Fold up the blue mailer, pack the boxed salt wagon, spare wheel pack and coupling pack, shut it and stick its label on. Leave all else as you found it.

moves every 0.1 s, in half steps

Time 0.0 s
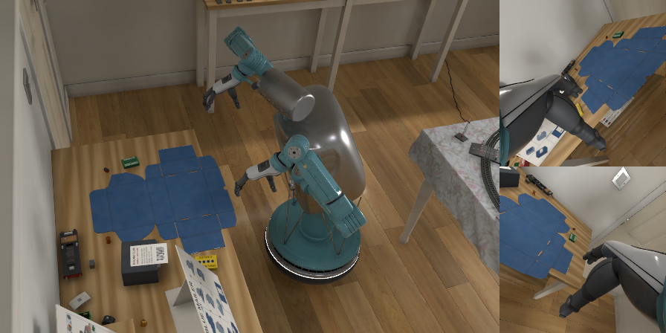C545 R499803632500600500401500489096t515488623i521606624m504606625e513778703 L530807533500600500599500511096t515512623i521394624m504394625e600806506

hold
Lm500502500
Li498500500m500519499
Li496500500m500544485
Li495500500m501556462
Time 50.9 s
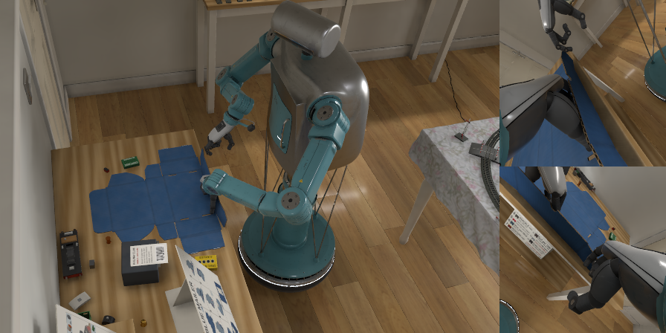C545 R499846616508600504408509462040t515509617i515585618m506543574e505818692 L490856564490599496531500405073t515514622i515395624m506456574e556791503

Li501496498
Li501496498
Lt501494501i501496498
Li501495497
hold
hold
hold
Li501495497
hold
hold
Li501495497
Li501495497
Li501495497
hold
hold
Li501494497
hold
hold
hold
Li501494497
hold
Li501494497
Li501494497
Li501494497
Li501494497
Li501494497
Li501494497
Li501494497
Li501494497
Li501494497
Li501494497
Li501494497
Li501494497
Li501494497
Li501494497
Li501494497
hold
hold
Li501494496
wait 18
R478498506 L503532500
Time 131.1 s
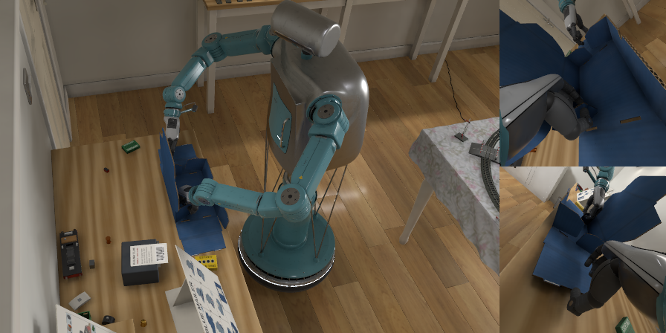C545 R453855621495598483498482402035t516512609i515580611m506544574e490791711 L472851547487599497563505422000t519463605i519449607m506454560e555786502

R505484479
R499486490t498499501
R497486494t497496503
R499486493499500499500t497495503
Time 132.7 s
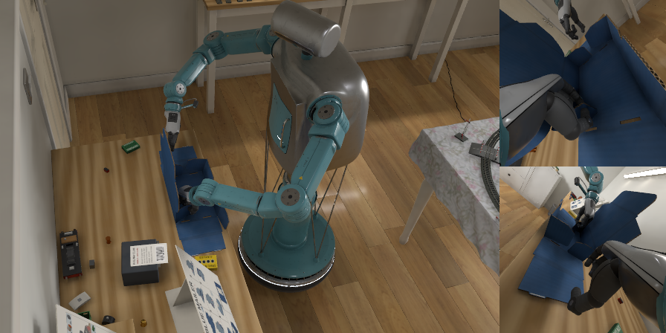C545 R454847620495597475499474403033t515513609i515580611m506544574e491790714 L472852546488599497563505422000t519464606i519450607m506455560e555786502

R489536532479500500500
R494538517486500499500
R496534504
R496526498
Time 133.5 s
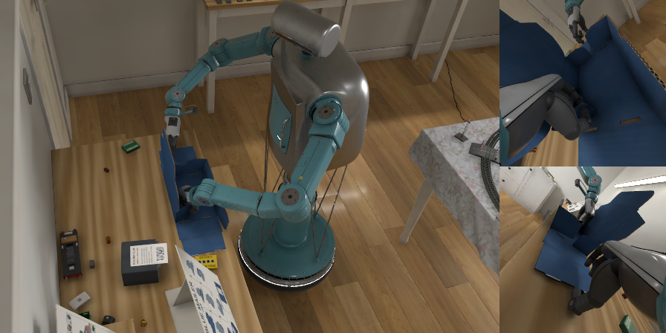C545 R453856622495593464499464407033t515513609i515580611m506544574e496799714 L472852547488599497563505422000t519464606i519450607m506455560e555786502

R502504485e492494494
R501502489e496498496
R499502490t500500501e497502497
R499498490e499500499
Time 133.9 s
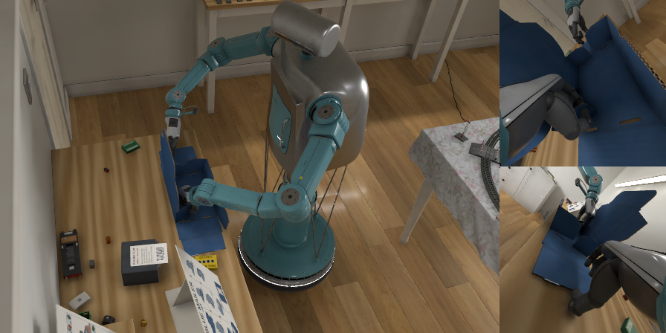C545 R453856621494593465499465406035t515512610i515580611m506544574e495798713 L472852547488599497563505422000t519464606i519450607m506455560e555787502

R500494492e500498500
R499490490t501502500
R501486489
R501484486501500499500t502503499
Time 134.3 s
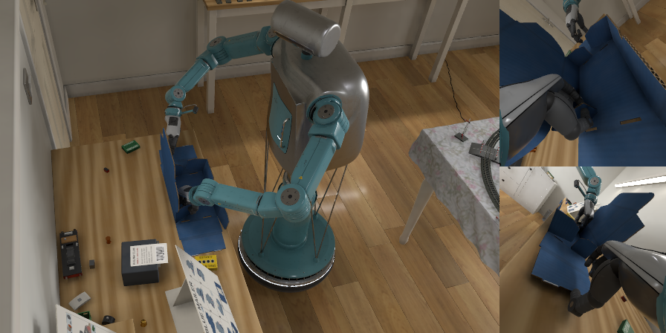C545 R453854621494593465499465406036t514511611i515580611m506544574e495797714 L472852547488599497563505422000t519464606i519450607m506455560e555786502

R501484486503500500500
R501484483504500499500t502504498
R502486482504500499500
R502492485t502504498
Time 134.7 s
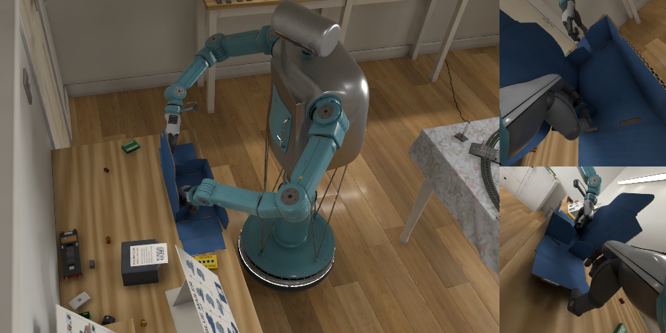C545 R454850620494595469499468405035t515512610i515580611m506544574e493793714 L472852547488599497563505422000t519464606i519450607m506455560e555786502

R502498487t502504498
hold
Rt502504499
hold
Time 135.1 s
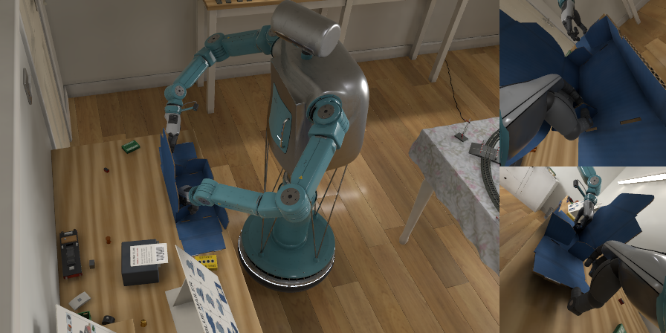C545 R454850620494595469499469405033t515513608i515580611m506544574e492793714 L472852547488599497563505422000t519464606i519450607m506455560e555786502

R502502487
R502494485
R504488480t502503500
R505486476501500499500
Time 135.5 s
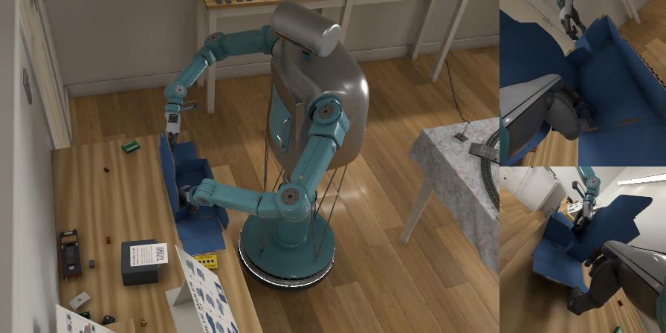C545 R454847618494595469499469405033t515513609i515580611m506544574e492792714 L472852547488599497563505422000t519464606i519450607m506455560e555786502

R506488473
R506488473501502499500
R506492473504502499500
R505498479
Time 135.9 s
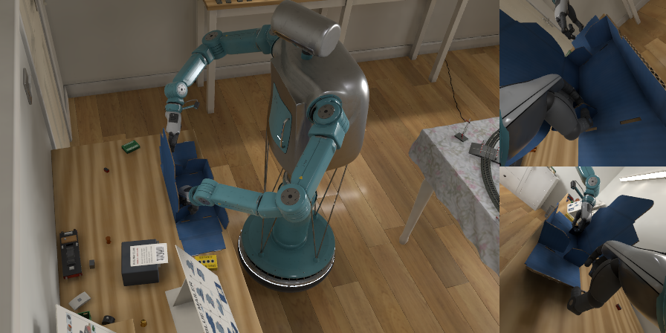C545 R455844615494596472498471404033t516514608i515580611m506544574e489789712 L472852547488599497563505422000t519464606i519450607m506455560e555786502

Rt502503501
R500508492
Rt501502502
Rt501501502
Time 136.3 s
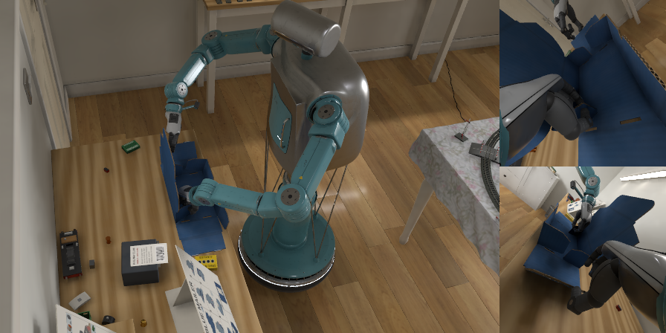C545 R455844615494596472498472404033t516514608i515580611m506544574e489788712 L472852547488599497563505422000t519464606i519450607m506455560e555786502

R500508497
R496510517504500499500 L507532499
R493510536510500499500 L507528499
R490510533514500498500t502502501
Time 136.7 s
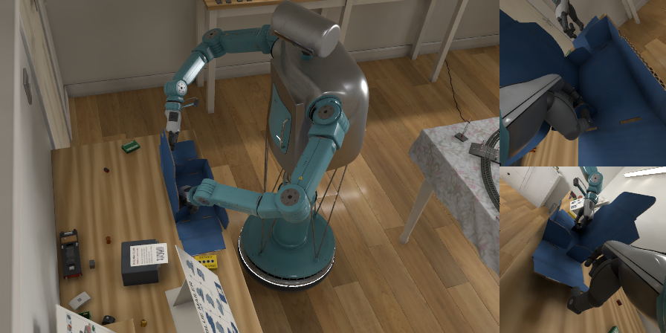C545 R454845620495597477498477403032t516515610i515580611m506544574e490788714 L472852546488599496563505422000t519464606i519450607m506454560e555786502

R492518521516500499500
R492536515511500501500t499499500e495498494
R491552517t498498499
R492552510
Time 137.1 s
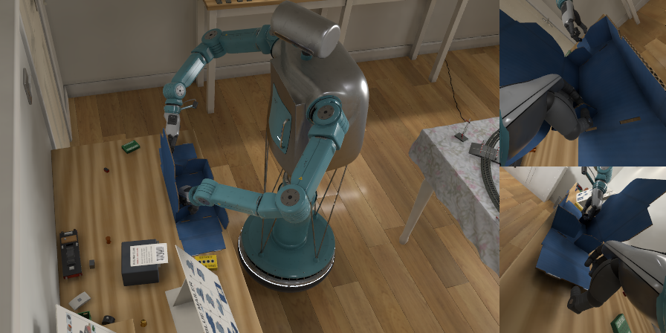C545 R453852623495598483498483401032t516514610i515580611m506544574e489788713 L472852546488599497562505422000t519464606i519450607m506454560e555787502

R499542499
R500524494 L507528499
hold
hold
hold
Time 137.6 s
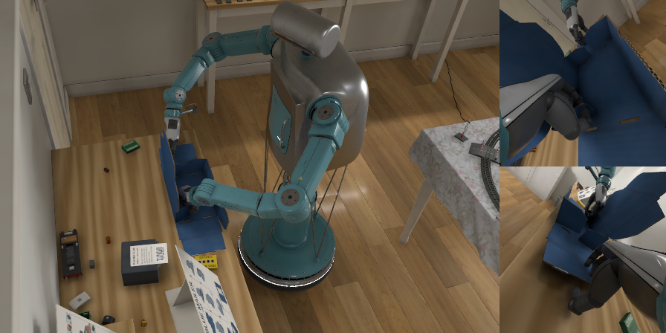C545 R453857623495598483498483401033t515513610i515580611m506544574e490791712 L472852546488599497562505422000t519464606i519450607m506454560e555787502

R501504483
R502504469 L507530499
R504504466
R504502475
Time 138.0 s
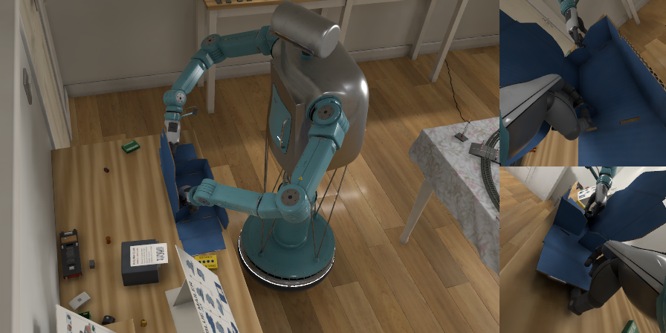C545 R454858619495598483498483401033t515513609i515580611m506544574e489792708 L472852546488599497562505422000t519464606i519450607m506454560e555787502

hold
hold
R499502499
hold
R497500497500500497500t500497504i500503504
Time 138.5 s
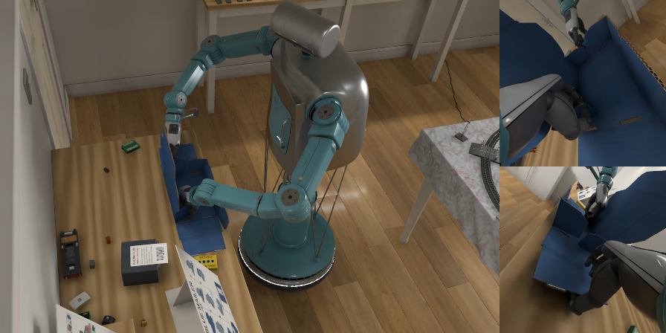C545 R455857617495598483498483401034t515513609i515580611m506544574e488792707 L472852546488599497562505422000t519464606i519450607m506454560e555787502

R496486496497500494500t500493511i500509513
R496470493496502490500t500487515i500510514
R498458491493510493500t498481510i500516509
R498450489492520497500t500481503i501516502e495468521
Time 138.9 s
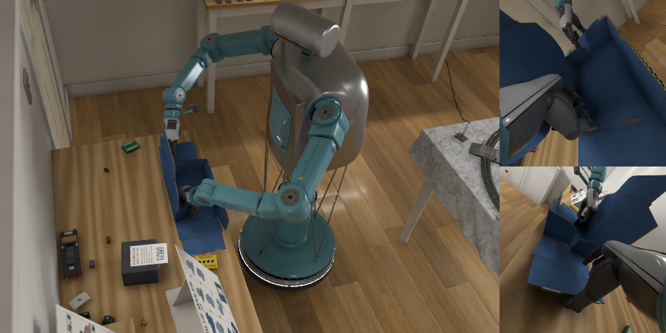C545 R454850616498598479492479402059t514496624i515597625m506544574e488790708 L472852546488599497562505422000t519464606i519450607m506454560e555787502

R502444485492526500500t499487498
R505442482491530502500t502493499
R510444475493532501500t503497499
R513446472494532500500t504500500
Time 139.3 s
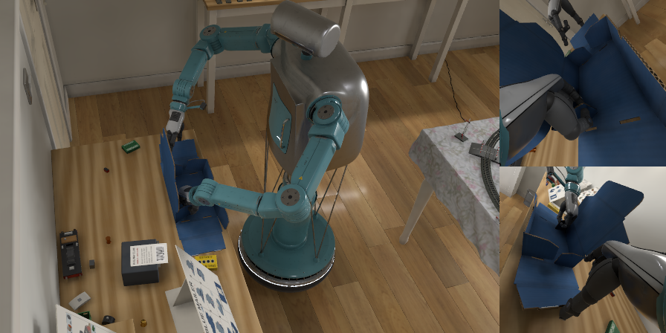C545 R456838611492597475471474408074t514485622i516604624m506544574e487783712 L472852546488599497562505422000t519464606i519450607m506454560e555787502

R513450467497534500500t504502500
R513458464500538500500t503504501
R513464461500540500500t503505501
R515470460500540500500t505505502
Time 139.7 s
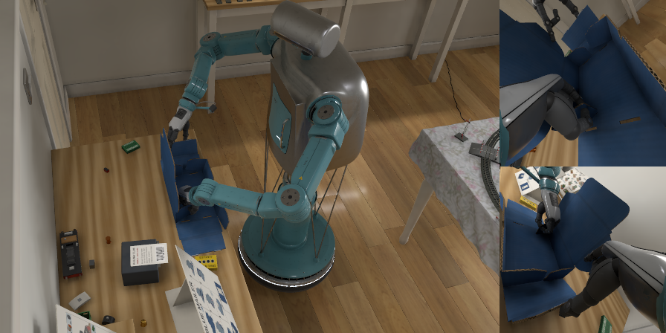C545 R458829605486596477451473417071t515488622i516604624m506544574e487789708 L472852546488599497562505422000t519464606i519450607m506454560e555787502

R518476460500540500500t504505502
R519482458500538500500t503504501
R518488460500538500500t502504501
R517494463500538500500
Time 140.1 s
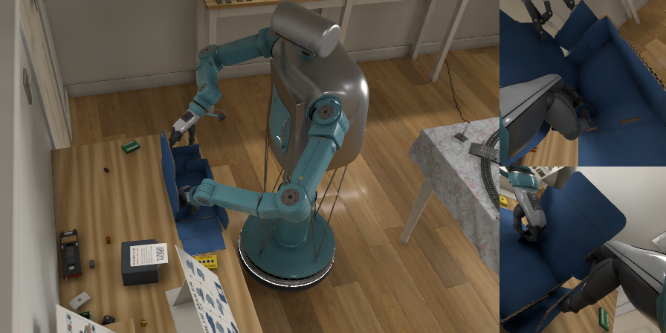C545 R462824597480596481430473434066t517493624i516604624m506544574e486795695 L472852546488599497562505422000t519464606i519450607m506454560e555786502

R519498467501538499500
R517504471501538499500
R514512477504538496500t501500499
R509516483506534492500t501499499
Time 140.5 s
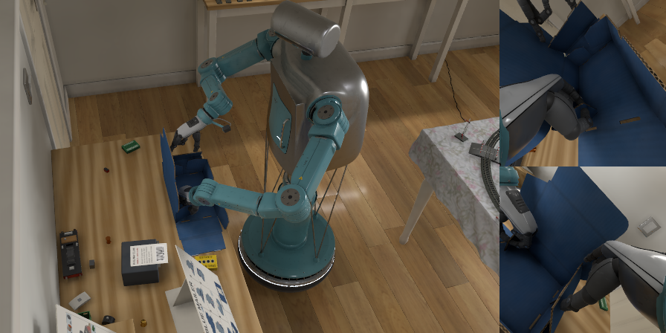C545 R466824591477597489413474459064t516495624i516604624m506544574e488800680 L472852546488599496562505422000t519464606i519450607m506454560e555786502

R503522489509528483500
R499528493514520474500t503497499e502496458
R501530499518512473500
R508528503520506477500
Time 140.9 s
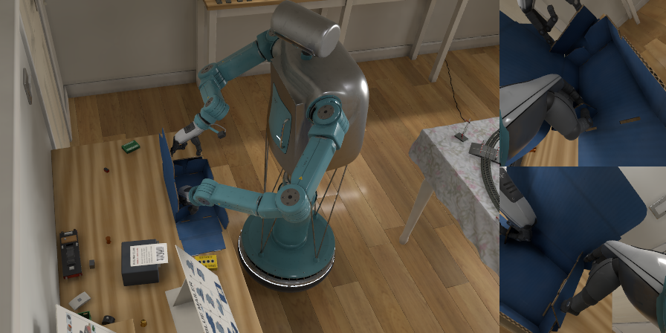C545 R467829591493600501405493469065t516493623i516604624m506544574e489800671 L472852546488599497562505422000t519464606i519450607m506454560e555786502

R521526511
R532522517504502499500
R535520517500508503500
R535520512500514506500i500502499
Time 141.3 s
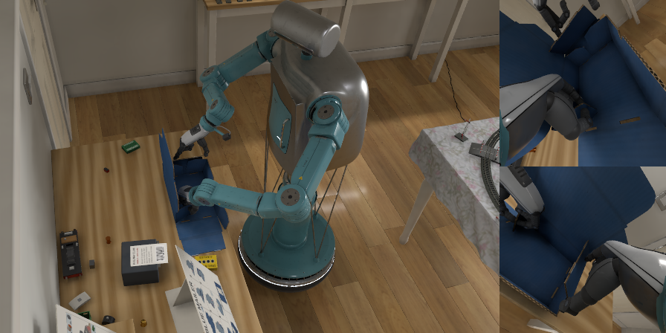C545 R474833595495600504404496473067t519492623i515605624m506544574e490803671 L472852546488599497562505422000t519464606i519450607m506454560e555786502

R532524506498518515500t498497501
R527528503494518527500t497496501
R520528501494512532500
R513526499494506532500t498499500e511512498
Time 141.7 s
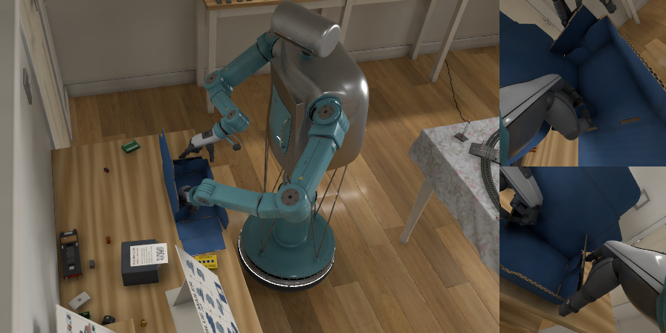C545 R478837596475597501404475485071t516488623i514606624m506544574e495808669 L472852546488599497562505422000t519464606i519450607m506454560e555786502

R507518499496502520500t499499500
R501510499
Ri502500500
R497506497501498499500
hold
Ri502500500
R500504497501498499500
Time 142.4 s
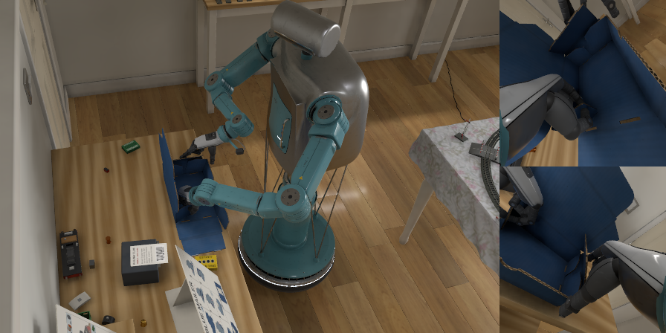C545 R478838596469595500406469486072t515488623i515606624m506544574e495808669 L472852546488599497562505422000t519464606i519450607m506454560e555786502

Ri503500500
hold
hold
hold
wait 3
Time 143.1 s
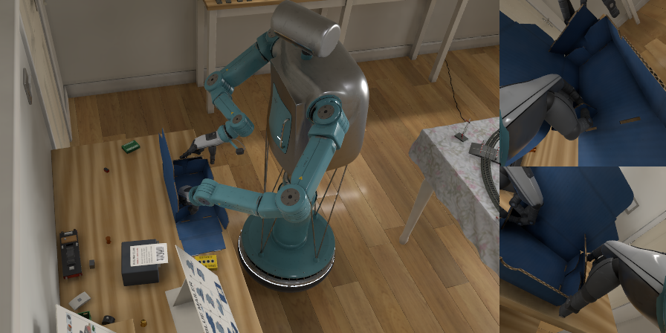C545 R478838596468595500406469486072t515488623i516606624m506544574e495808669 L472852546488599497562505422000t519464606i519450607m506454560e555786502

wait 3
Ri501500499
hold
Ri501501499
Ri501501499
Ri501502499
hold
Ri501503498
hold
Ri500499500
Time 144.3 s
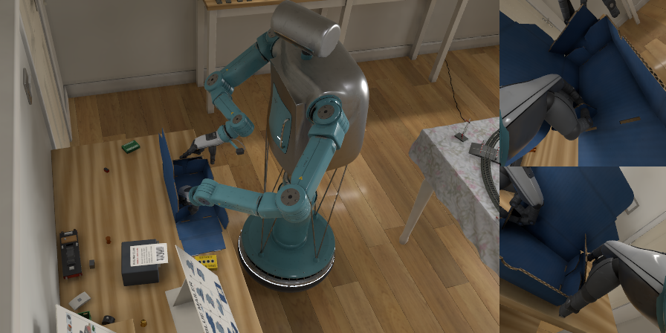C545 R479838596469595500406469485072t515488623i515606623m506544574e495808669 L472852546488599497562505422000t519464606i519450607m506454560e555786502

hold
R497504497
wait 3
Ri501501500
hold
hold
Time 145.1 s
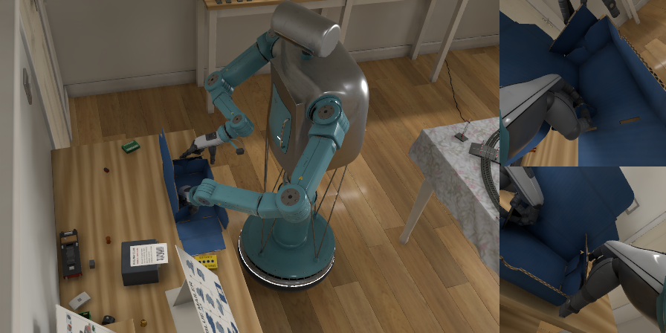C545 R479838596469595500406469485073t515488623i514607623m506544574e495808669 L472852546488599497562505422000t519464606i519450607m506454560e555786502

R487504498501494499500 L506526500
R478502496501490499500i502499501 L506524500
R475502496 L506520500
R479504495i503499501 L506518500
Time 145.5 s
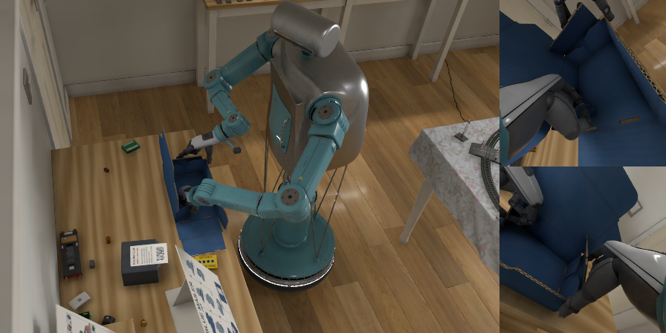C545 R475838596469595500407469481072t515487623i514606623m506544574e494807671 L473852546488599496562505422000t519464606i519450607m506454560e555786502

R482504492 L506516500
R483502494i503499501
R489502494
Rt500501500
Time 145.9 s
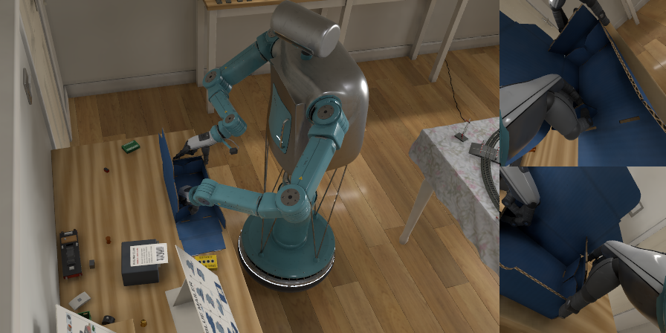C545 R472838595469595500407469482073t515487623i515605624m506544574e493807671 L473851546488599497562505422000t519464606i519450607m506454560e555786502

hold
Rt500502501
R497504497500498497500
R499506496504496496500 L504506502
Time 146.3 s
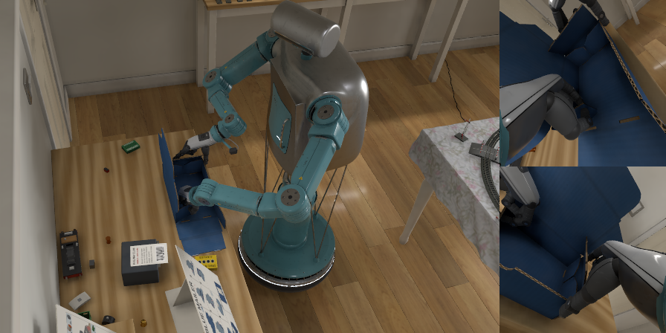C545 R472838595469595500407470481072t515487623i515606624m506544574e493807671 L473851546489599497562504422000t519464606i519450607m506454560e555786502

R499506493510494493500i503500500 L504498502
R500508492512490492500 L504496502
R500508492510490491500 L501498501
R500508492512490489500
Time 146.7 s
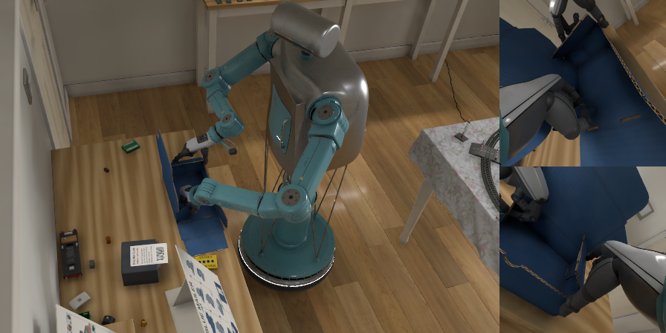C545 R472839594473596504407475475072t515489623i515608623m506544574e493805669 L473851546489599497562504422000t519463607i519450607m506455562e555786501

R499510490513490491500t500499500i503497502
R499512490515494489500
R499512490513498488500i504496502
R498514491513500488500
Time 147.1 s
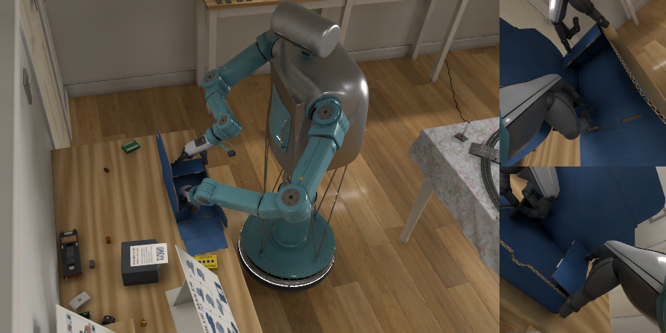C545 R472840592478597512406483470072t515487623i515606623m506544574e492804666 L473851546489599497563504422000t519464607i519450607m506455562e555786501

R499514493515500487500
R497514494515500487500
R496514496515498487500e497488479
R497514500513500485500t501502501
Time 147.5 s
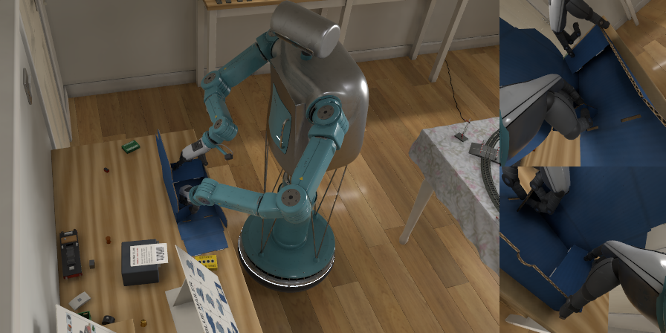C545 R472842591487596523405495469073t514487623i518606624m506544574e492802661 L473851546489599497563504422000t519464607i519450607m506455562e555786501

R497512500511500485500i500497501
R499512499511500488500
R500516497508500490500i499497500 L500504503
R502516496 L501512501
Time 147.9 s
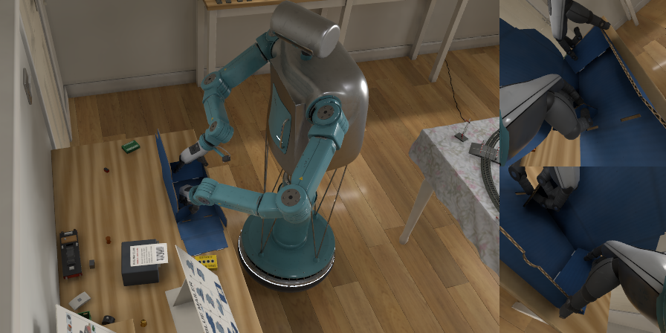C545 R473844590494596528405503468072t515487623i517605624m506544574e493801658 L473851546489599497562504422000t519463607i519450607m506455562e555786501

R500514497503502497500t502502501i499497500 L501518501
R499512499i499496501 L500518500
Ri499494502
Ri499492502
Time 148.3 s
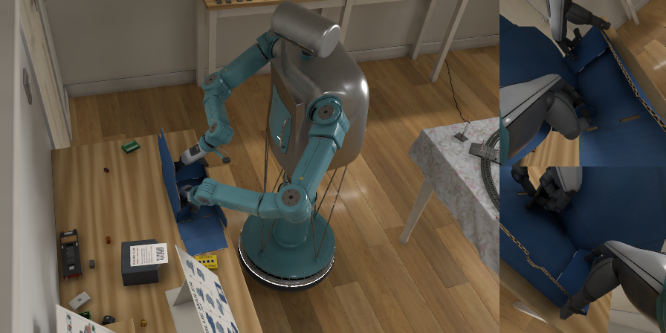C545 R473844590494596529405503468073t514486622i516605624m506544574e493801657 L473851547488599497562505422000t519464606i519450607m507455561e555786502

Ri499490502
Rt504504502i499490503
Ri498489503
Rt505505502i499490503
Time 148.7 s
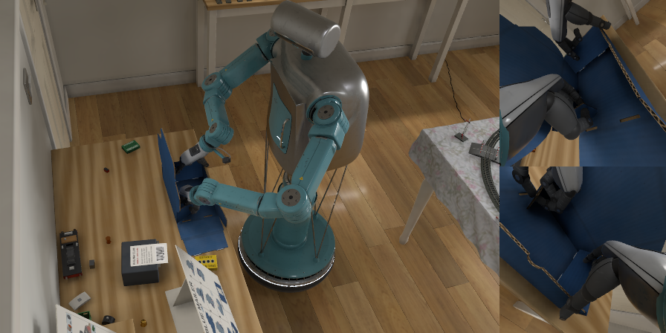C545 R473844590494596529405504468071t514486622i516600625m506544574e493801657 L473851547488599497562505422000t519464606i519450607m507455561e555786501

Ri499491502
Rt505505502i499493501
Rt505506502i499495500
Ri498497500
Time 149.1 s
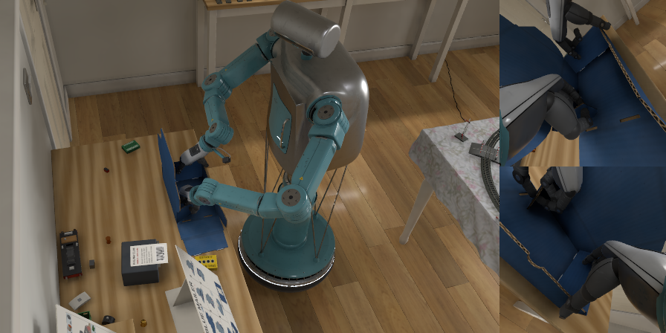C545 R473844590494596529405504468067t515487623i516595626m506544574e493801657 L473851547488599497562505422000t519464606i519450607m507455561e555786501

Ri498499500
hold
Ri499499500
Ri499500499
hold
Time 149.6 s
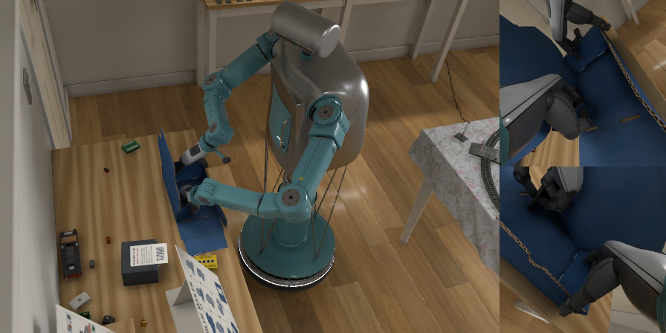C545 R473845590494596529405504468066t515489623i515595626m506544574e493801657 L473851547488599497562505422000t519464606i519450607m507455561e555786501

Rt504503501i499501499
Ri499500500
hold
Ri499499501
hold
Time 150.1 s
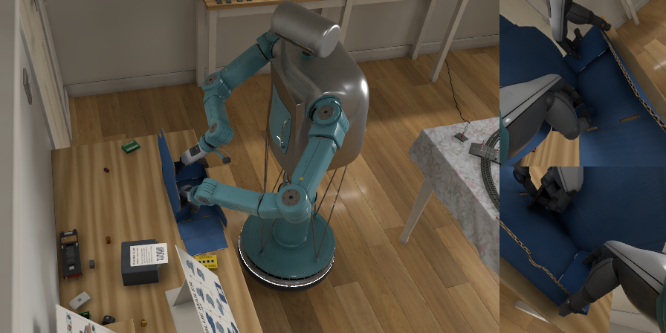C545 R473845590494596529405504468066t516488623i515595626m506544574e493801657 L473851547488599497562505422000t519464606i519450607m507455561e555786501

Rt502503501i499498500
Ri499499500
Rt502502501
Ri499500500
Rt502503501
hold
Rt502505501i500501499
hold
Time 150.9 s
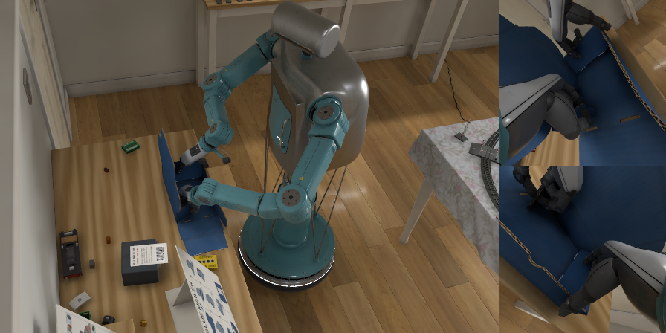C545 R473845590494596529405504468066t516489623i515595626m506544574e493801657 L473851547488599497562505422000t519464606i519450607m507455561e555786501

Rt501504501
Ri500501500
Rt501503501i500500501
hold
Rt501504501i500498501
